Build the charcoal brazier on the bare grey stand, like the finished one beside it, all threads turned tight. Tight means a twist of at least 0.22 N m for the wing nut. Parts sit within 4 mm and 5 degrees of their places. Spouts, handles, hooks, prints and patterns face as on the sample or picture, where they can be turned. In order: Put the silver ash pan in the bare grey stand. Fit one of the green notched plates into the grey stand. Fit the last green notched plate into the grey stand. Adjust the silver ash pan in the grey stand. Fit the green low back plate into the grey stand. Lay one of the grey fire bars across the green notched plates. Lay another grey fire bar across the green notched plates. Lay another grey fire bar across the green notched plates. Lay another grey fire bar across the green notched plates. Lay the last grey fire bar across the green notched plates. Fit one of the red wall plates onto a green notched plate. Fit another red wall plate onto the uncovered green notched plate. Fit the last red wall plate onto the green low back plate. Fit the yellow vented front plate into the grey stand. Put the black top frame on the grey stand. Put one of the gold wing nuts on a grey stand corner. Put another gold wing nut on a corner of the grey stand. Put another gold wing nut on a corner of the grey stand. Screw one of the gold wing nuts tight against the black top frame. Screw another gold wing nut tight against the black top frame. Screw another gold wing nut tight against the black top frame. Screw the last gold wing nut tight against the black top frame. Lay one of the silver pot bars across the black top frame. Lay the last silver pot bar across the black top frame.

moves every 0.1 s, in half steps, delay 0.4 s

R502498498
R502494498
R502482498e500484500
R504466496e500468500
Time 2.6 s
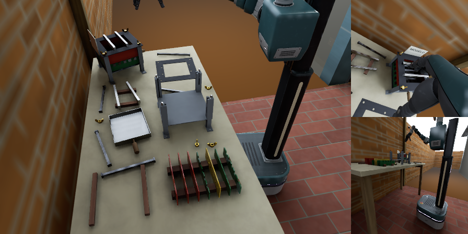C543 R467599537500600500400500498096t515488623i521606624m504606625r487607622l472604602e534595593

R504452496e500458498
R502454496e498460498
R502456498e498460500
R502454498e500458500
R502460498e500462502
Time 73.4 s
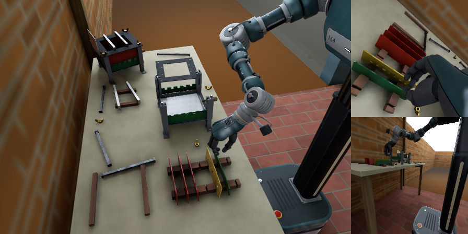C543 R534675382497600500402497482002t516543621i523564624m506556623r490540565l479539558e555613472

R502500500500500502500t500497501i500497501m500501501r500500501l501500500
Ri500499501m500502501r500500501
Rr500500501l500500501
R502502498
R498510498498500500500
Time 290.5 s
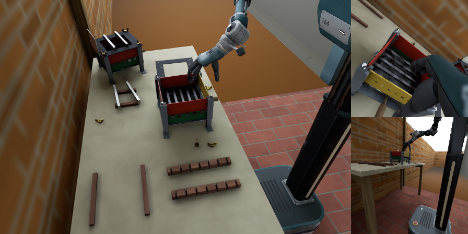C543 R524652463486599497403486482096t515488623i521605624m504606626r487605622l472599605e580580543

R492500600502502496500t500503498i500496500m500495500r500495500l499502499
R494516598t500508499i500497499m500495499r500498500l499503498
R492530594500502496500t500503500i500498500m500498500r500499500l499502498
R495542590t500518499i500488499m500492499
R493546590500502496500t500502500i500499500m500498500l499502498
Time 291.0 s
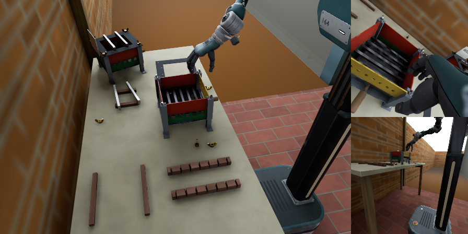C543 R522650482489599498402489482068t515504625i521586626m504588626r487585622l474583611e592569551

R495548590t500515498i500494499m500496499
R495548590502502498500t500494500i500505500m500502500l500501500
R495548588502502496500
R493546586
R496544580500502498500
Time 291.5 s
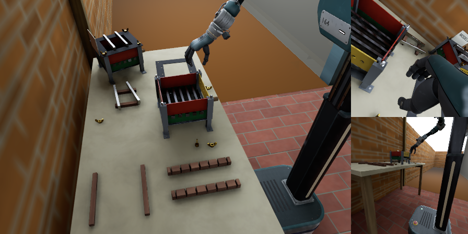C543 R520658508493600498402493484046t515517624i521577625m504580625r487583622l473584609e600563554

R498540572500502496500
R497534560e472512494
R496524548e467504491
R495518540502500500500
R501520538
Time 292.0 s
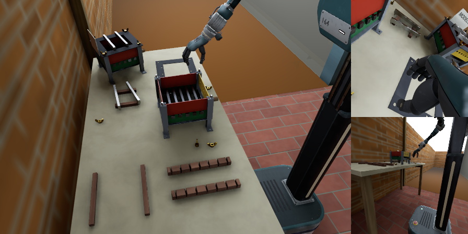C543 R518671532496600499401496485055t515512624i521582625m504582625r487583622l472585609e599565553

R501520538502500498500
R500528550500502496500
R497536566
R497534564e464538479
R500526548502500498500e475538484
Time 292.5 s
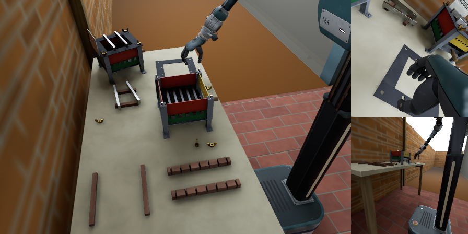C543 R516678546497600499401497486055t515511624i521582625m504582625r487583622l472585609e592566551

R502514526e485526489
R501504508e495516494
hold
R504498498
hold
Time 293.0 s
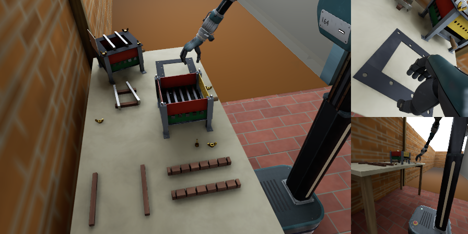C543 R515687561500600499401500486055t515511624i521582625m504582625r487583622l472585609e583573547

R504508498
R506522498500502500500
R508528499
R508526499
R506522498
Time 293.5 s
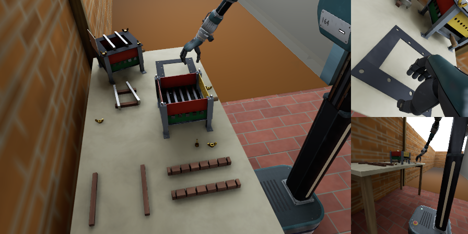C543 R515688563500600500401500486055t515511624i521582625m504582625r487583622l472585609e583574546

R504518498
R502510496
R504506496m500501501
hold
Ri500501501
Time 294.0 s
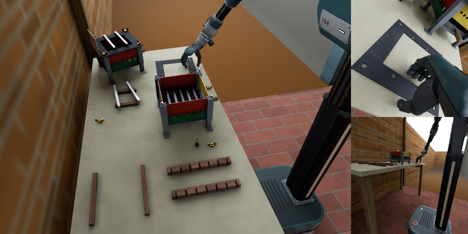C543 R516694563500600500401500487055t515511624i521582625m504582625r487583622l472585609e581580544

Rt500502500i500499501m500500501r500499500l500499500
Rt500505500i500495500m500496501r500493500l500493500
Rm500495500r500490500l500494500
Rt500505500i500495500r500495500l500495500
Ri500495500m500495500r500496500l500495500
Rt500505500m500495500
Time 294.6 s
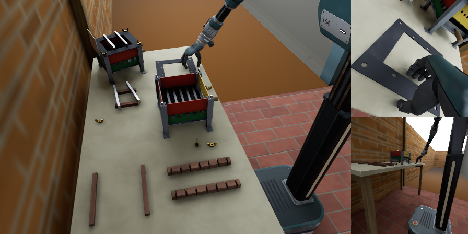C543 R516695563499600500401499487055t515511624i521581626m504581625r487583622l472585609e581581543

Rt500505500i500495500m500496500
hold
Rt500506500
Rt500506500
hold
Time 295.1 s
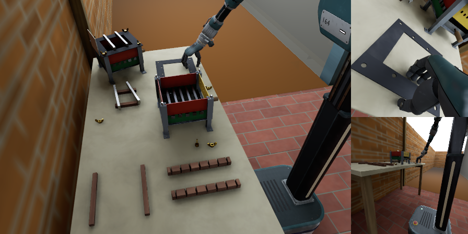C543 R516695563499600500401499487047t515513624i521577625m504575625r487574622l472575609e581581543

Rt500504499i500498499
Rt500511499i500494499m500497500
Rt500508499i500495499m500498500r500495500l500495500
hold
Rt500506499i500497500m500496500r500495500l500495500
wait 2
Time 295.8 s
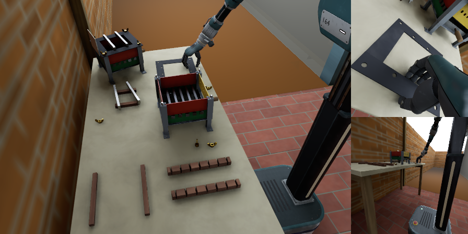C543 R516695563499600500401499487039t515519624i521573625m504573625r488573622l472574609e581581543

Rt500505500i500498500m500497500l500499500
R508506497500500498500i500498500m500497500r500498499l500499500
R520506500i500497500
R540506503t500503500i500498500l500499500
R560506507500498498500t500501500m500495500l500498500
R569508510t500499500r500501500
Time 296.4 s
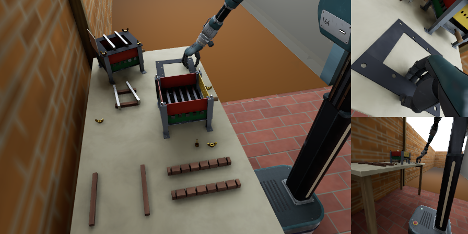C543 R515695563499600500401499487032t515523624i521570625m504571625r487568622l472569609e581581543

R571508510t500495501i500501500m500498500r500506501l500508500
R569508510m500498499
R569510510m500497499
R569508510t500498500i500497499m500494499r500502500
R570508508500498496500m500491499
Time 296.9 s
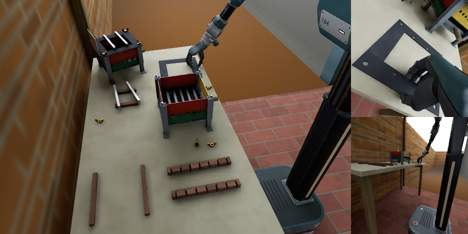C543 R523694564498600500401498486031t515526624i521572626m504574626r487567621l472566609e587579547

R570508508i500495499m500490499
R564510507m501490499
R558512507i499494499m501489498
R540512501m500490499
R526512500
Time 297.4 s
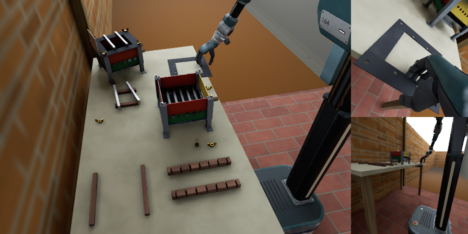C543 R536695567498600500401498486040t515522625i521576626m504578626r487573622l472575609e594575550

Ri500495500m500489499
R516510499
Rm501490498
Rt500495500i500504500m501496499r500505500l501505500
Rt500492500i500509500m500501499r500508500l501507500
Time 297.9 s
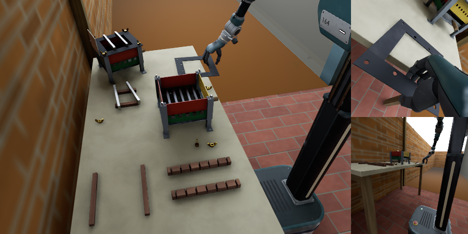C543 R546695569497600500401497485037t515521625i520573625m504575625r487573622l472575609e597574551

Ri500511500m500504499l500507500
Ri501509500m500504500
Ri500503500m500505501l500501500
Rm500506501
Ri500499500m500505501
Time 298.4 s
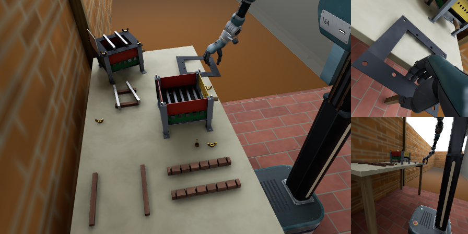C543 R548696569498600500401498485037t515519625i521571625m505572625r487576622l472578609e597574551

Rm500503501
R502494496m500501501
R502490496
R500488496
R502492498
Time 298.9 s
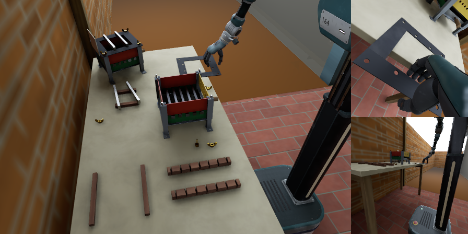C543 R549697569500600500401500485052t515513625i521581625m504580625r487581622l472583609e597575551

hold
hold
hold
R501500492500500494500
R499498490501500486500
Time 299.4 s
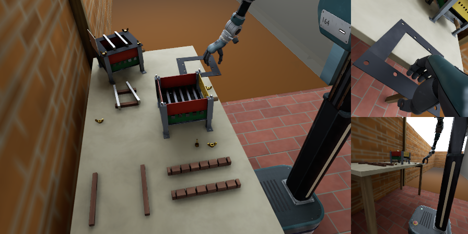C543 R548695569500600500401500485052t515513625i521581625m504581626r487581622l472583609e598573552

R499498488499500484500
R501498490499500484500
R501500488501502484500
R499498488501502484500
R499498488499502484500
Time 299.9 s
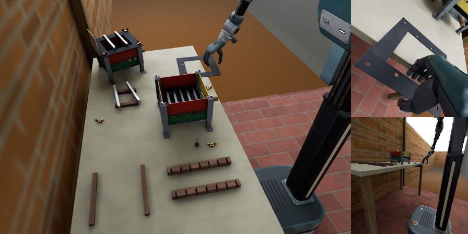C543 R548695568506600500401506485052t515513625i521581625m504581626r487581622l472583609e597572552

R499498490499502482500
R499500490501500482500
R499498490501500484500
R501498488499502484500e477504492
R501500490499502484500e477506490
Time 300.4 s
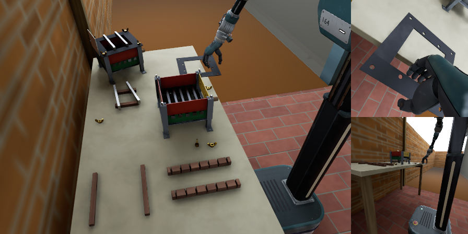C543 R548695565521598499403521487052t515513625i521581625m504581626r487581622l472583609e595571551

R500508494501502490500e479514490
R500514496e483520491
R504510496500500498500e493514493
Re498510498
hold
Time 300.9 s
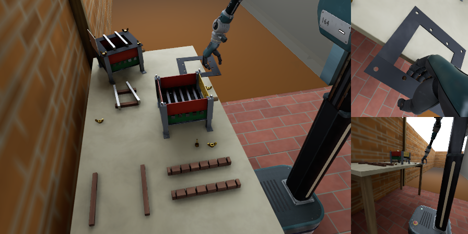C543 R548696563535594499407535487052t515513625i521581625m504581626r487581622l472583609e589570549

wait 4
R500496498
Rm499500499
hold
hold
Rt500506500i500494500m500495500r500494500l500495500
Rt500511500i500489500m500489501r500489500l500490500
Rt500512500i500488500m500489501r500488500l500489500
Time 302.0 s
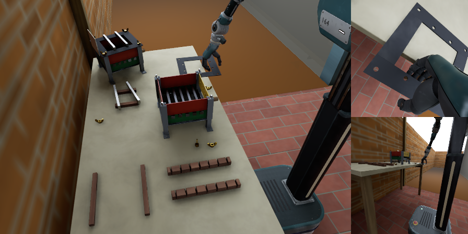C543 R548698563536593499408536488052t515513625i521581625m504579625r487581622l472583609e587572548

R502496496t500511500i500488500m500488500r500488500l500489500
Rt500499500i500495500m500494500r500494500l500495500
Rt501508498m500498499r500495500l501500500
Rt503527491i499489496m501496497r500496499l501498499
Rt505543482i499481493m501492496r501495498
Rt505545479i499477491m501491496r501493498
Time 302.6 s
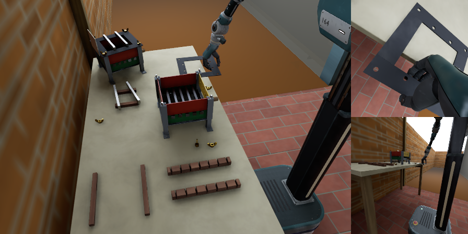C543 R548698563536593499408536488031t515522625i521569626m504567626r487568622l472572610e587572548

Rt504538481i499476491m500491496r501492497
Rt504538481i499475491m500491497l500497500
Ri500475491l500496500
Rt503536483i501476492r500495499
Rt501533484i500479493m500494498
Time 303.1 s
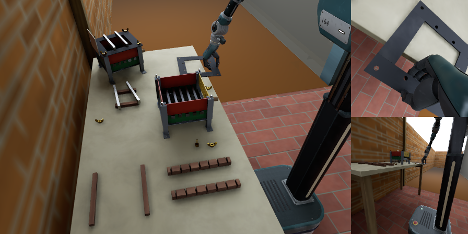C543 R549698563538593499408537487017t516531623i521567625m505561623r488565622l473571609e586573548

Rt500529488i499482495m500496499r500496499
Rt499524491i499485496m500497499
Rt498519494i501487497m500498500r501497499l501498500
R500488496t498513496i500489498m500499500
Rt497510497i500491498m501500500r500498499l501499500
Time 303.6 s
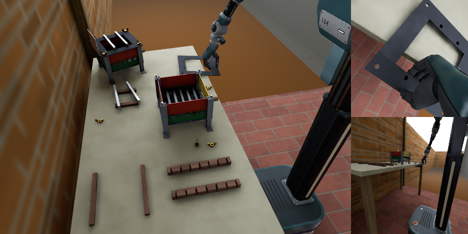C543 R549698563538592499408538488014t517532623i521564624m504559623r487563622l473570609e586573548

R498488496t497508498i500492498l500499500
Rt497507498m500499499r500498499
Rt498511497i500489497l500499500
Rt500517495i499485496m500496498r501496499
R502488496t501523492i499483494m500494497
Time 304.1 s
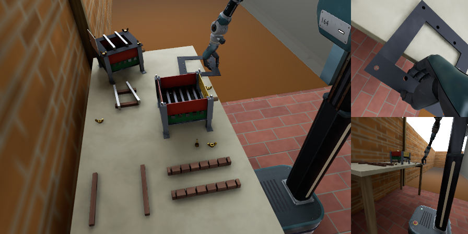C543 R548698563538592499408538488018t516531624i521567626m504560625r488565622l473570609e586572548

R502484496t501524491i499482494r500495498
R500482496
R498480496t502526490r500494498
R500476496i500483495m500494498r501495498e521492510
R500472496t502525491m500495498
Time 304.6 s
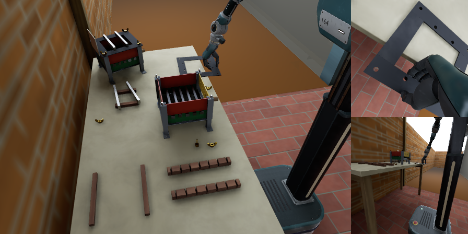C543 R548698563538592499408538488018t515530623i521567626m504561625r488566622l473571609e586572548

R500464496502500506500t501523492i499484496r501495499
R498460494501500508500t501521493i499486496m500496498r500496499
R500470496t501519494i499486496
Rt501517495i500487497m500497499
Rt501515496i500488497
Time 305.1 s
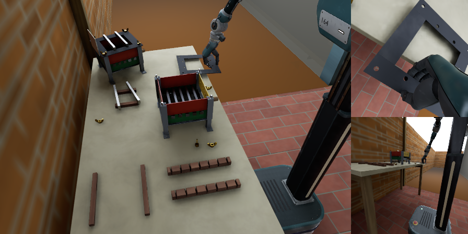C543 R548694563539592499408538488017t515531623i522566625m504560624r487565622l473571609e589569550

R500490494t501514496i500489497
Rt501513496m501497498
R500490494502500506500i499489497l500499500
R502490496t501514496i499488497
Rt501518494i499486496m500496498
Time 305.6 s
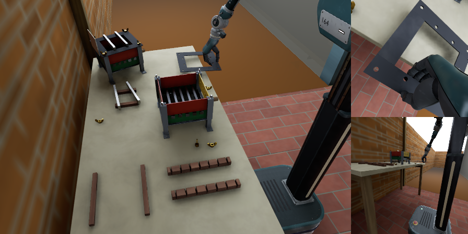C543 R548690563537593499408537488018t515530624i521567626m504561625r487566622l473571609e592566551

Rt502523492i499484495m500494497r501495499
Ri500483495
Rt502523492
R502492494r500494498l501498500
hold
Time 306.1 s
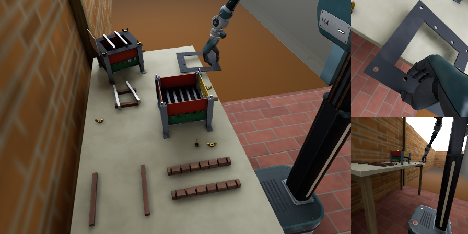C543 R548690563537593500408537488019t515530623i521567626m504561625r487566622l473571609e592566551

Rt502521493i499486496m500495498
R500490494
Rt502519494i499487496m500496498l500499500
R499484490502498506500t501518494
R492468479502492506500t501517495i499488497r501495499e519494508
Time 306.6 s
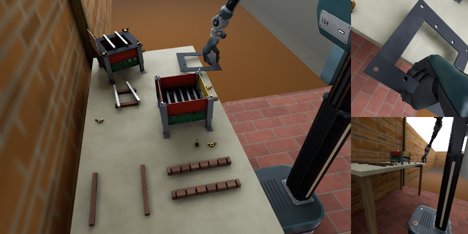C543 R548690563537593500408537488018t515530623i522566626m504560624r487565623l473571609e592566551

R483450463500482506500i499487496m500496498e531488513
R476430446502472504500t501519494e541488513
R469416435502466504500r500494498e545490512
R465410433504464504500t501520494i500486496e537492509
R467410433504464504500t502521493i500485496m500495498r501493498
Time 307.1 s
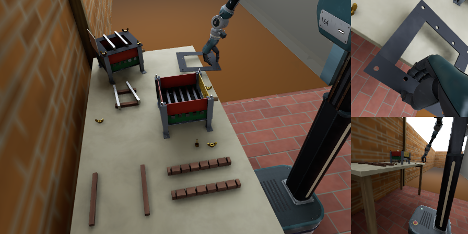C543 R547688562537593501408536485018t516530624i521566626m504560624r487565623l473571609e593565552

R465410433502464504500l499499500
R465412433500462504500
R465416433500462504500
R467426433502464504500t501519494i499486496l500498500
R467446431502464504500
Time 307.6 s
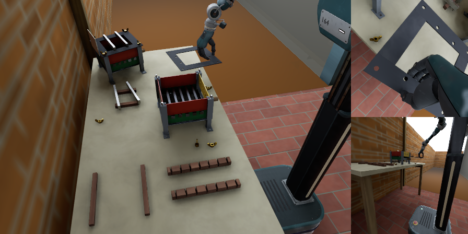C543 R539669547536592513416538460018t516530624i521566626m504560625r487565623l473571609e604561554

R467464431500462504500t500518495i499487496r500494498
R467476431500462504500t500517495m501496498l501499500
R467482431500462504500i499488497
R469486431498464504500t501516495
R467488433498464504500l500499500
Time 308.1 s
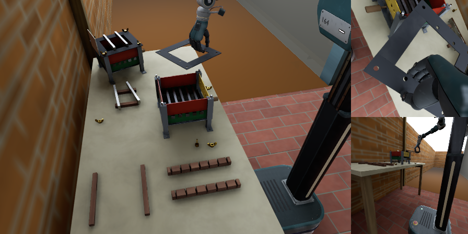C543 R529650530530592527435540435018t516530624i521566626m504560625r488565623l473570609e600561554

R469490433498464504500m500496498
R469490431498464504500
R469490431498462504500t500517495i500487496
R469492433496462504500
R469494433496462504500
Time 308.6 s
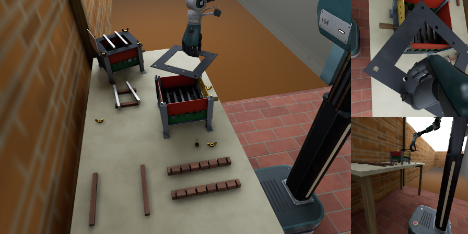C543 R519647512519591537461541417018t516530624i521566626m505560625r487565623l473570610e585561549

R471498435498464502500t501518494
R471506437498466502500t501519494
R473512442496468504500i499487496
R480512454496474504500m500495497
R490510469496484502500
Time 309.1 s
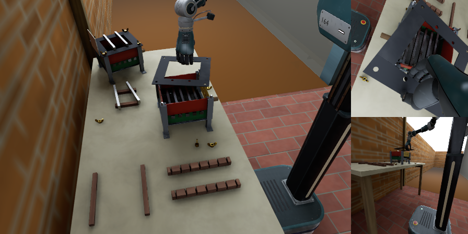C543 R510646495504591541492542409018t516530624i521566626m504560625r487565623l473570610e569561539

R499502484496492502500
R502496494t501521493i500486496r501493498
hold
hold
R502494496494500500500
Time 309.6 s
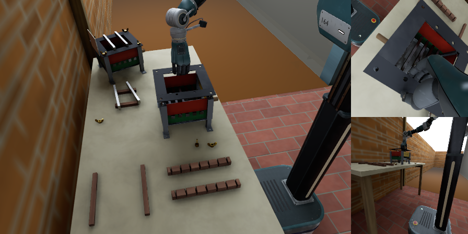C543 R502650482493590543515543411018t516530624i521566626m504560624r487565623l473570610e557564529

hold
R502500498
R500510500
R500516500496498500500
R502516498
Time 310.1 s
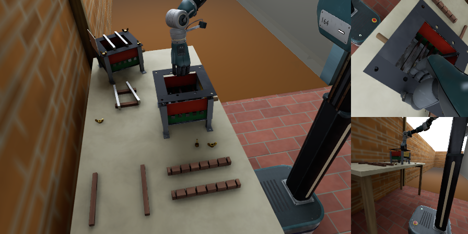C543 R502650482492590542516543411018t516530624i521566626m504560624r487565623l473570610e557564529

R504514496
R504512498
R504508498t501520494i499487496
R504500496
hold
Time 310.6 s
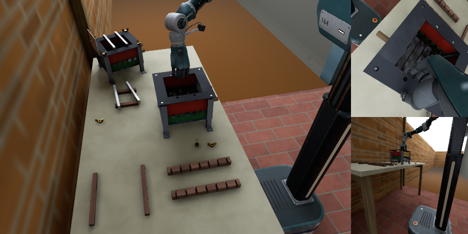C543 R502654482493590542517543411018t516530624i521566626m504560624r487565623l473570610e556566527

hold
R502504498500500498500t502518494i500489497m500496498r500494498
Rt501508498i500495499m500498499r500497499l500499500
R504502498496500500500t500499500i500501500m500501500r500501500l500501500
R504502500m500502500r500502500
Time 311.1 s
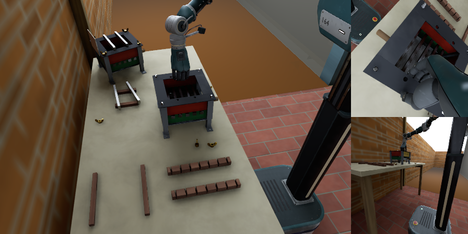C543 R502656482492590542517543411018t515530624i521565625m504560624r487565623l473570610e556567527

Rt500499500i500502500m500502500r500503500l500503500
Rt500498500i500502500m500502500r500503500l500503500
Rt500496500i500504500m500504500r500504500l500504500
Rt500489500i500509499m500514500r501511499l500509500
Rt499484501i500511500m500517501r501511499l499511500
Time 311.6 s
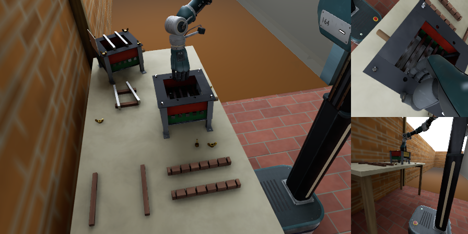C543 R501656482493590543517544412021t516528624i521567626m504561624r487566623l473571610e555567526

Rt499484501i500508500m500512501r500509499l499507500
Rt500493500l500501499
Rt500501500
Rt500504500l500499500
hold
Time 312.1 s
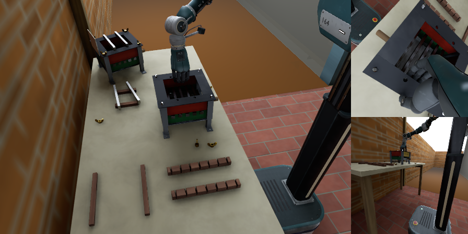C543 R502657482493590542518543411042t515518624i521576625m504574625r488576622l473581610e556567526

hold
R502496496
R505496492
R505496490
R505496490
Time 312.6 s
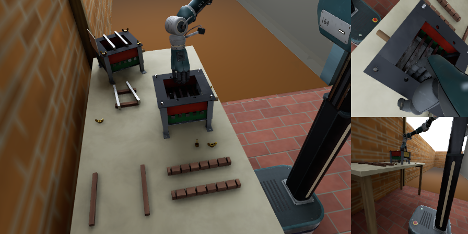C543 R502657482493591542518542411050t515514624i521580625m504579625r487580622l473582609e556567527

R503494490
R503496492
hold
R504498496
hold
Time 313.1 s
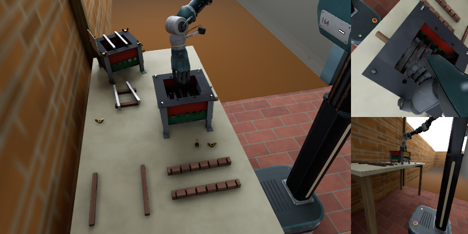C543 R502656480493591542517543411050t515514624i521580625m504579625r487580622l473582610e556567526

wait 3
R502500500
R504502502
R504502502
hold
hold
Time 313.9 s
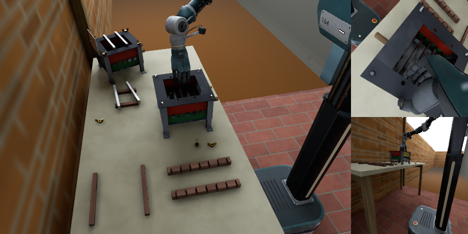C543 R502656480493591542518542411050t515514624i521580625m504579625r487580622l473582610e555567526

R502478498
R502452498
R502426498
R504410498
R502404498
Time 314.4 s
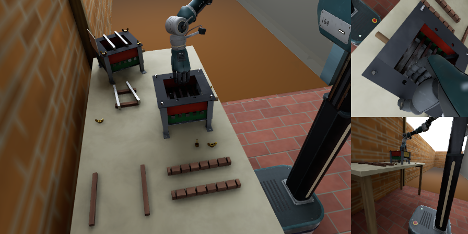C543 R502656480493591542517542411050t515514624i521580625m504579625r487580622l473582610e556567526

R502410498
R502428498
R502448498
R502474498
R502490498
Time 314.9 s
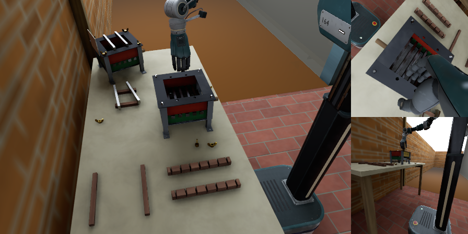C543 R502637480493591542517542411050t515514624i521580625m504579625r487580622l473582610e558560530

hold
hold
hold
R504500496
R505500492498500500500
